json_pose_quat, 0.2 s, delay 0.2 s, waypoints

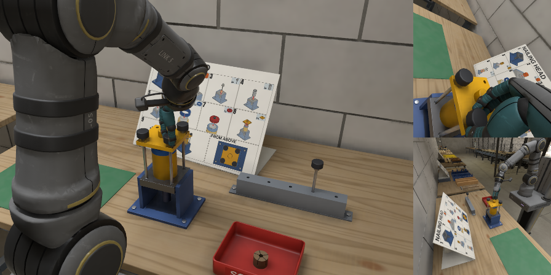R 460 81 219, -1 0 -100, 79 61 -1, 20, tips 12 22 104, 20 55 106, 5 55 105. Base. Camera -177 -264 605, 82 33 -47, 38 -93 0
{"arm": {"position": [0.460, 0.081, 0.219], "rotation": [0.004, -0.443, -0.897, 0.001], "gripper": 0.020, "thumb": [0.012, 0.022, 0.104], "index": [0.020, 0.055, 0.106], "middle": [0.005, 0.055, 0.105]}, "base": [0.000, 0.000, 0.000]}

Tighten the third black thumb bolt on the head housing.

{"arm": {"position": [0.458, 0.082, 0.219], "rotation": [-0.001, -0.671, -0.741, 0.003], "gripper": 0.006, "thumb": [0.015, 0.038, 0.100], "index": [0.018, 0.045, 0.103], "middle": [0.005, 0.049, 0.102]}, "base": [-0.001, 0.000, 0.000]}
